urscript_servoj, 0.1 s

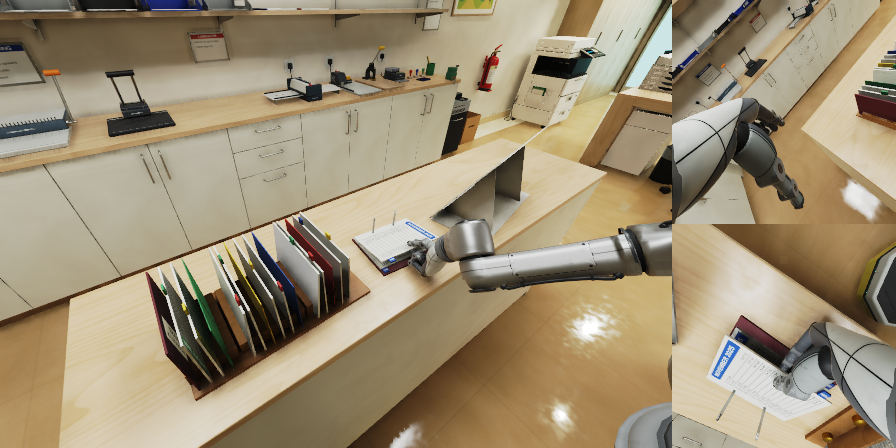R joints 56 81 -91 116 30 -33 -110, 658 -373 39, 93 24 -29, -28 -7 -96, 0, tips 17 40 134, 18 63 135, 7 49 68, -11 46 61. L joints 0 84 45 129 91 -99 35, 429 499 378, 0 0 -100, -100 -1 0, 104, tips 9 10 133, 25 -112 135, 6 -113 135, -11 -113 131. Torso joints 735. Base. Head -14 38. Camera 138 -21 587, 76 -19 -62, -24 -97 0
servoj([0.9760, 1.4059, -1.5818, 2.0229, 0.5204, -0.5717, -1.9193]) # right
rq_move(255) # right
set_thumb([0.017, 0.040, 0.134]) # right
set_index([0.018, 0.063, 0.135]) # right
set_middle([0.007, 0.049, 0.068]) # right
set_ring([-0.011, 0.046, 0.061]) # right
servoj([-0.0019, 1.4704, 0.7882, 2.2477, 1.5930, -1.7297, 0.6168]) # left
rq_move(0) # left
set_thumb([0.009, 0.010, 0.133]) # left
set_index([0.025, -0.112, 0.135]) # left
set_middle([0.006, -0.113, 0.135]) # left
set_ring([-0.011, -0.113, 0.131]) # left
set_torso([0.735])
set_base([0.000, 0.000, 0.0000])
set_head([-0.2428, 0.6616])

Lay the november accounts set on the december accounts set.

servoj([1.1165, 1.3991, -1.6832, 2.0414, 0.7717, -0.6447, -2.0639]) # right
rq_move(245) # right
set_thumb([0.016, 0.036, 0.134]) # right
set_index([0.017, 0.067, 0.135]) # right
set_middle([0.007, 0.048, 0.075]) # right
set_ring([-0.011, 0.045, 0.066]) # right
set_base([0.000, 0.000, -0.0001])
